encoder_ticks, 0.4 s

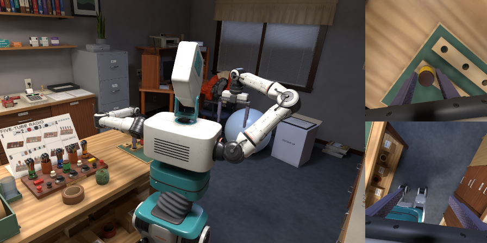R joints 148 36 -108 103 -42 98 -117, 340 -150 406, 0 0 -100, 0 -100 0, 128. L joints 43 79 -47 87 -98 86 -53, 409 539 59, 0 0 -100, 85 53 0, 53. Torso joints 384. Base. Camera -876 -411 884, 85 38 -37, 43 -90 5
3731,2455,816,3221,1572,3164,717,128,2536,2949,1508,3032,937,3021,1441,53,384,0,0,2048

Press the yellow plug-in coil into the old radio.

3731,2455,816,3221,1572,3164,717,128,2536,2949,1508,3032,937,3021,1441,26,384,0,0,2048
